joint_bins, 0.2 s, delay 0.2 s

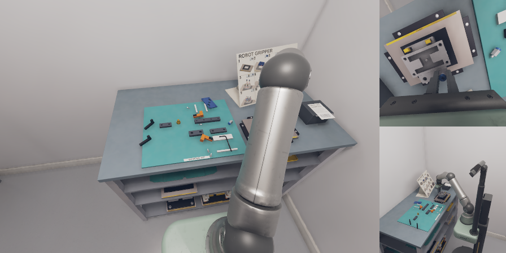R joints 22 41 -19 81 15 61 153, 538 -337 98, 0 0 -100, 29 96 0, 16. Torso joints 531. Base. Head -9 49. Camera 10 138 660, 65 -10 -75, -15 -99 0

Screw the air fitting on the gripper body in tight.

128 128 128 128 128 128 128 59 128 128 128 128 128 128
